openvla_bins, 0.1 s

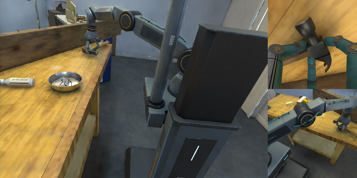R -313 -276 1144, -20 80 56, -95 -1 -32, 33, tips 0 -20 144, 31 17 145, -17 8 145. Camera 1339, 12 -84 -52

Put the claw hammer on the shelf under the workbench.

138 121 120 125 129 128 32 128 129 127 126 127 126 129 127 127
